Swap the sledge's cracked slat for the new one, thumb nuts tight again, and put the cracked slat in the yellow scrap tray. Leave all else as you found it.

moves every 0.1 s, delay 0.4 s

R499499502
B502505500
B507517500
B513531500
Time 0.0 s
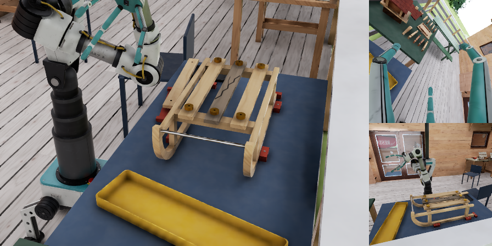C533 R453604495464545418408470524175t500404700i583548700m417548700e471660580

B517540500
B516539500
B512528500
hold
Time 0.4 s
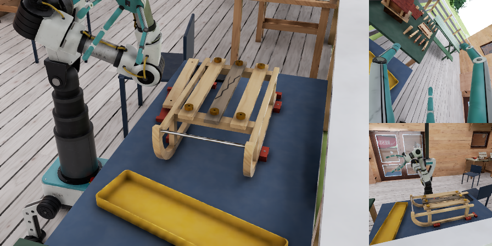C533 R456605498464545418408470524175t500404700i583548700m417548700e475660586

hold
R494503487
hold
hold
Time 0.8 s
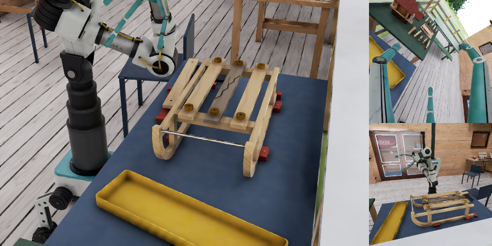C533 R466603515464543417408470524175t500404700i583548700m417548700e483660596

hold
hold
hold
hold
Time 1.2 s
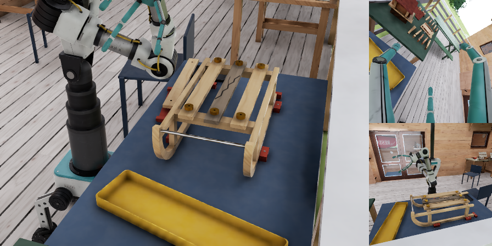C533 R464605509464545418408470524175t500404700i583548700m417548700e483660594

hold
R495491503496506498500t500501500i499500500m501500500
R490483506492513496500t500507500i494497500m506497500
R484470510486522493500t500512500i490494500m510494500
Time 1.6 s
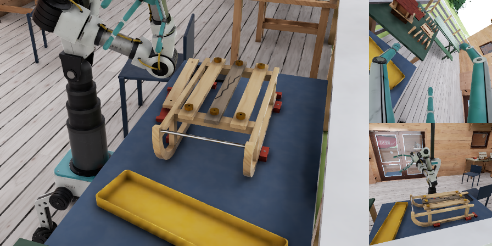C533 R465604511464545418408470524175t500404700i583548700m417548700e483660595

R478461514480530491500t500511500i491494500m510494500e503490480
R473452521471536489500t500511500i491494500m509494500e503489477
R470445528464541488500t500511500i490495500m509494500e503488481
R470443536457542488500t500511500i491495500m509495500e501491471
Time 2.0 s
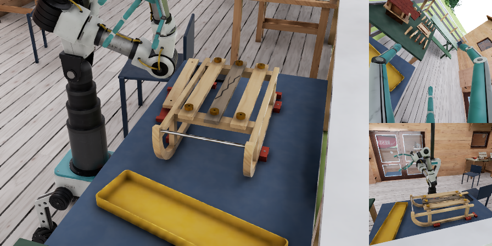C533 R462600512457540420410475536164t500412700i576544700m424544700e483659592

R471444542453541489500t500511500i491495500m510495500e496492457
R476449548450539491500t500511500i491494500m510495500e491496443
R480454551448537494500t500511500i490495500m510495500e486495436
R486462556446536496500t500511500i490495500m510494500e482495434
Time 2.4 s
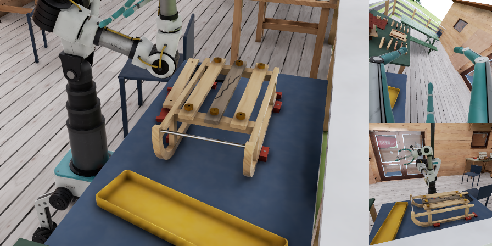C533 R451583520429522433432506573134t500427700i564537700m436536700e484655586

R492469559445534498500t500511500i490494500m510494500e478493434
R498477561444532501500t500511500i490494500m510494500e475491435
R504484561443530503500t500512500i490494500m510494500e472488436
R510493561442529506500t500512500i490494500m510494500e469487439
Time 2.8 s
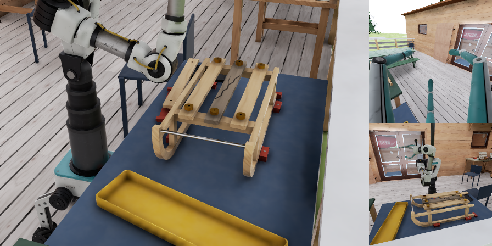C533 R443566537407499462468555577105t500442700i552530700m449530700e481653568

R515501560442528508500t500512500i490494500m510494500e467484442
R520510557442527510500t500512500i489494500m511494500e466482445
R524518554442526512500t500506500i490494500m509495500e466479449
R529526550442526515500t500505500i495497500m505497500e465478452
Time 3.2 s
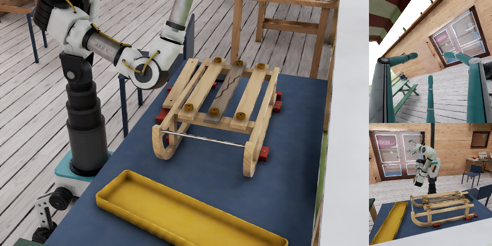C533 R443559559401485500487592536075t500458700i539522700m462522700e473649548

R532533545443526517500t500504499i497498499m503498499e465476457
R534540539444525518500t500512497i488493496m512493496e465475461
R535546533444525520500t500500499i499500500m501499500
R536551527445526521500t500496501e467470467
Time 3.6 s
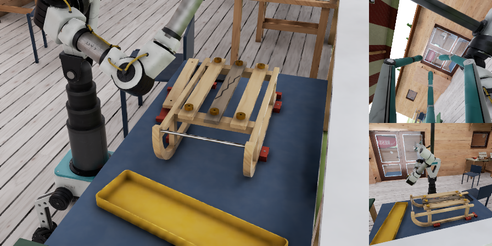C533 R452565581410487542473592472049t500470700i527515700m473515700e463643532

R537556521445527522500m494503502e469469471
R538559514446528523500e473470476
R538562508447528523500e476472481
R539563501448530524500
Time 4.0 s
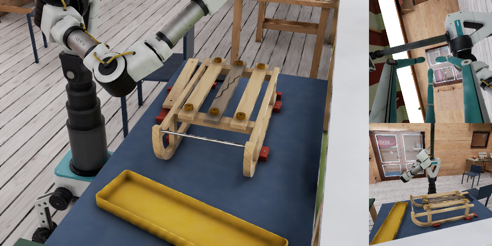C533 R464578592424501566447559439042t500472699i524514699m477513699e453635521

R538564495449531524500
R538564489450533523500
R538563483451535523500
R538561477452537521500
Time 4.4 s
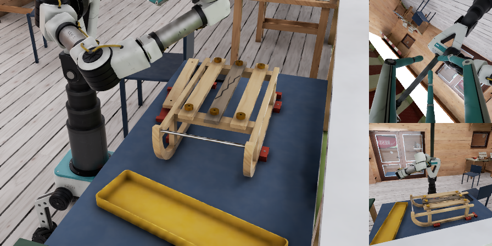C533 R479603596445530578417496444046t500470699i525515700m475514700e446626514

R538559472452539520500
R538555467454541518500
R538552463455543517500
R538548458457546514500
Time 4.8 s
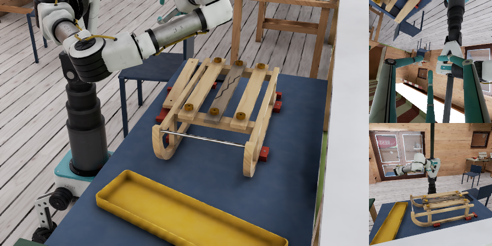C533 R493625590463559571411455491046t500470699i525515700m475514700e443619512

R538544455458548511500e502477503
R539539452460550508500e502475504
R538536450462551505500e504479505
R537531451465550501500e503482505
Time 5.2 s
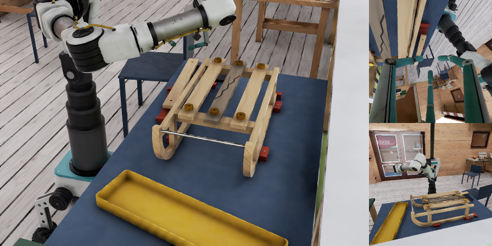C533 R505642578476582553429448547046t500470699i525515700m475514700e442612512

R533527454469547498500
R528521461475541496500
R522516470481533495500
R513510481488522496500
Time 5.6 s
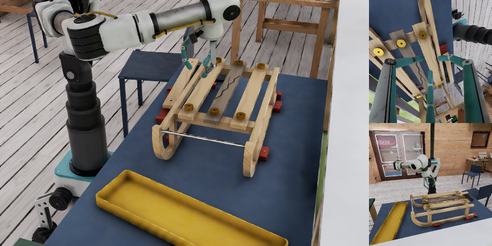C533 R518656560490597523473475593046t500470699i525515700m475514700e444605514

R507505491494511497500
hold
hold
R499499501
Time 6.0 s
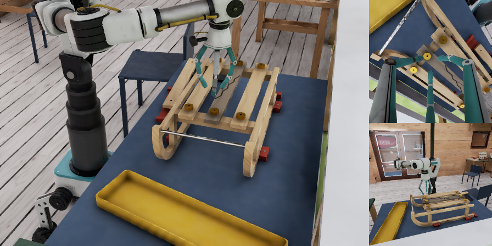C533 R527663547499600501513499599046t500470699i525515700m475514700e445602515

hold
hold
hold
R498497503
hold
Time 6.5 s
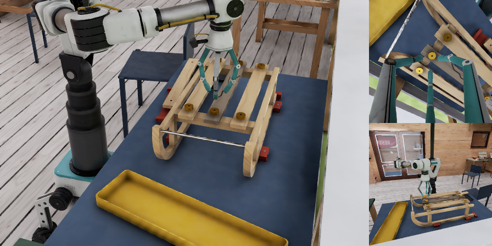C533 R528663546500600500515500599046t500470699i525515700m475514700e445602515

R498497503
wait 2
R499504502500508500500t500501500i499499500m501500500
R499511502500516500500t500505499i494496498m507496498
R498521503500529500500t500501500i499499500m501500500
R498529503500538500500
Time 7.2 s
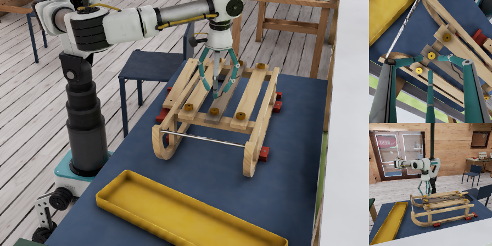C533 R528663547500600500515500599046t500470699i525515700m475514700e445602515

R498532503500543500500
R498532503500543500500
R499526503500537500500
R498521502500530500500
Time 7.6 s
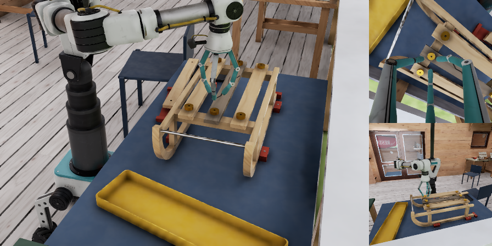C533 R527669547500600500539500592042t500472699i523513699m477514699e445604514

R499515502500522500500
R499511501500516500500
R499507502500510500500
hold
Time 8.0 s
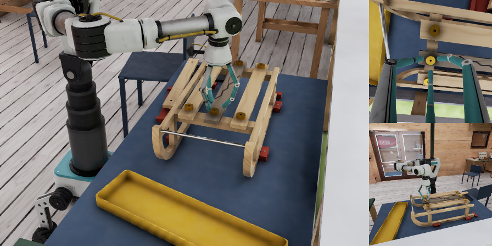C533 R527677548500600500572500570043t500472699i524514699m476514699e445608514

hold
hold
hold
R499498501500497500500t500505500i495497500m505497500
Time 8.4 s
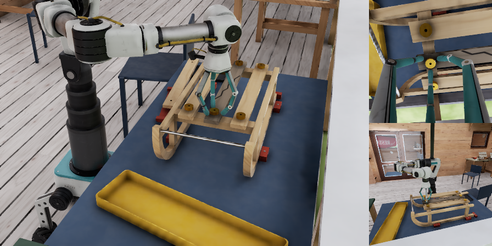C533 R527681548500600500583500556043t500472699i524514699m476514699e445609514

R499498501500493500500t500511500i490494500m510494500
R500498501500487500500t500504499i495497499m505497499e499497500
R500499501500482500500t500512497i485491495m515491495
R500499501499473499500t500520493i475485489m526485489
R499498501499463499500t500523492i472483487m529484487
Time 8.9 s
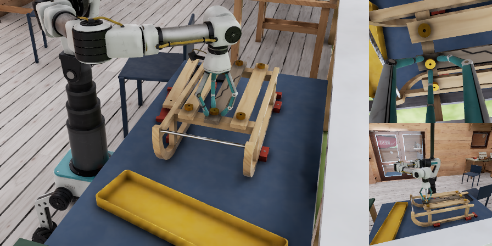C533 R527681548500600500582500557032t500478699i519511700m481511700e445609514

R499498501500449500500t500517494i478487491m523488491
R500498501500438500500
R500498501500430500500
R500498501500427500500
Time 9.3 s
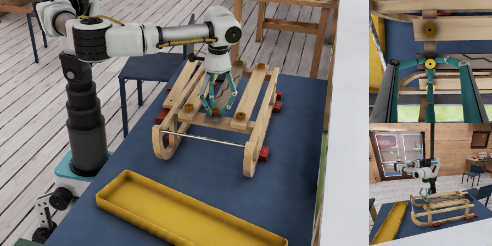C533 R527682548500600500564500577024t500482698i515509699m484508699e445608514

R499498501500425500500t500518494i476485489m524487490
R500498501500425500500t500520493i472483487m527485488e500501500
R499498501500425499500t500516495i477486490m522488491
R499498501500425499500t500518494i474484489m526486489
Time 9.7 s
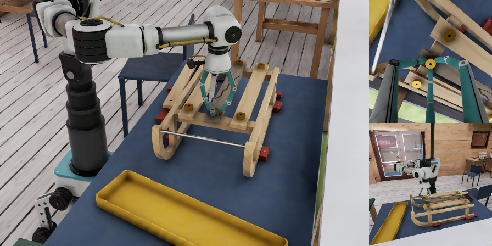C533 R527682548500600500508500600024t500482698i516509699m484509699e445610514

R499498501500425499500t500521493i471482487m529484487
R500498501500424500500t500519493i473483488m527485488
R500498501499424500500t500521493i471482487m529484487e500501500
R500498502499424500500t500516495i478486491m523488491
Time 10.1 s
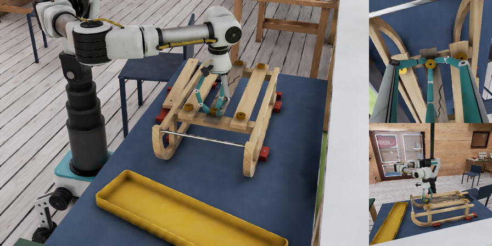C533 R527682548500600500425500566024t500482698i515510699m484509699e445610513

R499498502500425499500
R499498501500425500500t500518494i474484489m527486489
R499498501500425500500t500515495i477485490m523488490
R499498501500425500500i478486490e500501500
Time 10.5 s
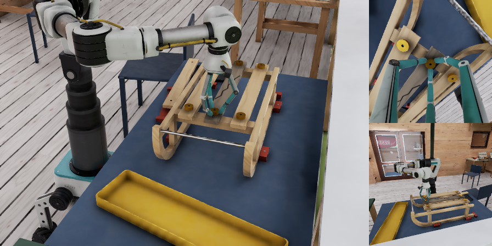C533 R527682548500600500400500499023t500482698i515510699m484509699e445610514

R499498501500425500500
R499498501500425500500
R499498501500425500500t500517495i476485490m525487490
R500498501500424500500t500516495i478486491m523488491
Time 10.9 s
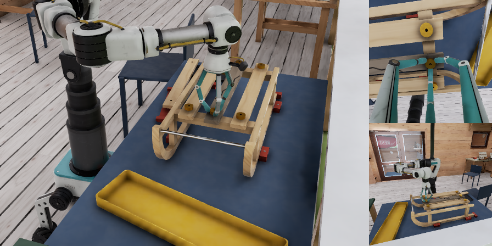C533 R527681548500600500434500425024t500482698i515509699m484509699e445611514

R500498501500424500500t500519494i474485489m526486489
R500498501500424500500t500518495i476486490m525488490e500501500
R499498501500425500500t500516495i478487491m523489491
R499498501500426500500t500519494i475485489m527487489
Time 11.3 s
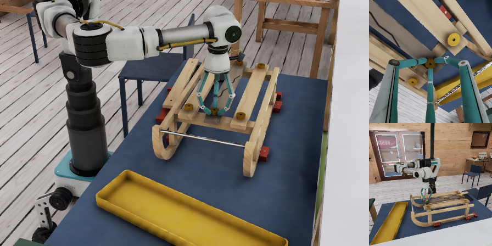C533 R527681548500600500521500402024t500481698i515509699m484509699e445612514

R499498501500429500500t500522492i471483487m530485487
R499498501500435500500t500516495i478487491m523489491
R499498501500454500500
R499498501500474500500
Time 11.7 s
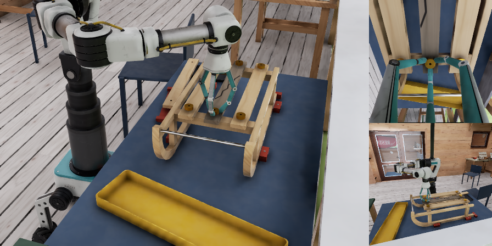C533 R527681548500600500581500441024t500481698i515509699m484509699e445612513

Ri477487490m522488491
hold
hold
hold
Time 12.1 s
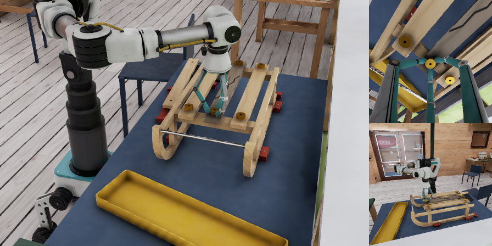C533 R527681548500600500600500505024t500481698i516509699m485509699e445613513

R500498501500506500500t500508498i488493496m511494496
R500498501500513500500t500499500i500500501m500500501
R499499501500524500500i501501500m499500500e500496500
R499499502500535500500t500499500m498500500
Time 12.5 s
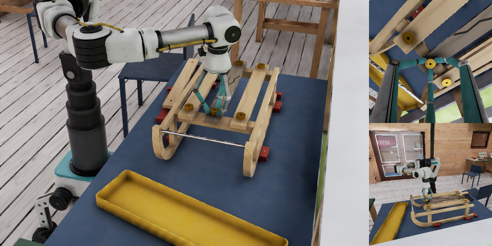C533 R527681548500600500600500508024t500481698i516509699m484509699e445613513

R499499502500548500500t500499499i501502499m498501499
R499498502500558500500t500498500i501502500m498501500
R499498501500565500500t500498500
R499499501500568500500i502501500m498501500
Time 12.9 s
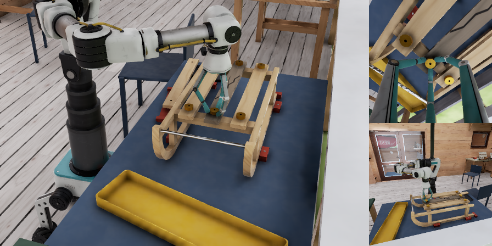C533 R527681548500600500599500486028t500479698i518510699m483510699e445612513

R499499501500569500500i503501500m497501500
R499499501500570500500t500498501
R499498502500570500500m498501500e500498500
R499498502500570500500
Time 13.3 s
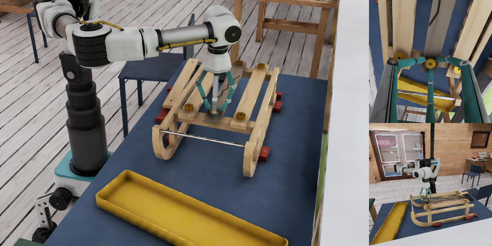C533 R527681548500600500562500421033t500477698i520512699m480511699e445612513

R500498502500570500500
R499499501500570500500
R499499501500570500500
R499499501499570500500
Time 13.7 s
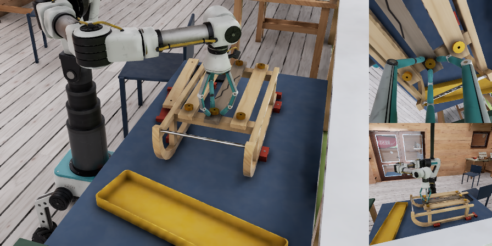C533 R527681548500600500499500400037t500475699i522512699m478512699e445611513

R499499501499569500500e501496501
R499499501500569500500
R499498501500569500500
R499498501500570500500
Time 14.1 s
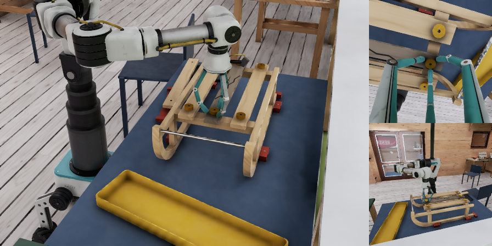C533 R527681548500600500429500430037t500475699i522512699m478512699e445611513

R500499501500570500500
R500499502500570500500
R499499502500570500500
R499498501500570500500e500498500
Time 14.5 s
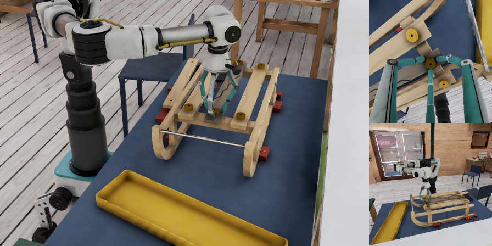C533 R527681548500600500400500508037t500475699i522512699m478512699e445610513

R499498501500570500500
R499498501500570500500
R499499502500570500500
R499498502500569500500
